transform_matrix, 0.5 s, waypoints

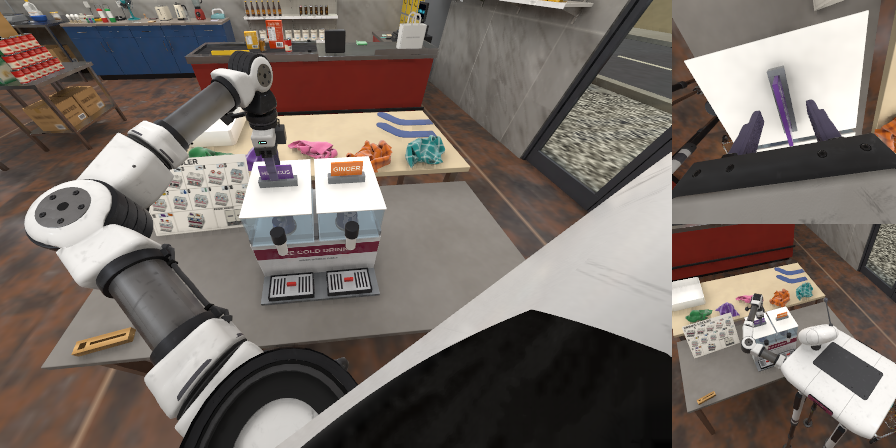R 771 -160 388, 1 -1 -100, 91 -42 1, 60. Base. Camera 238 -40 741, 58 -34 -74, -51 -86 0
matrix: 0.422 0.906 0.012 0.771 0.906 -0.422 -0.009 -0.160 -0.003 0.015 -1.000 0.388; gripper: 0.060
base: 0.000 0.000 0.000

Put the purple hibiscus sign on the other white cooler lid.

matrix: 0.423 0.906 0.010 0.733 0.906 -0.423 -0.006 -0.149 -0.001 0.011 -1.000 0.433
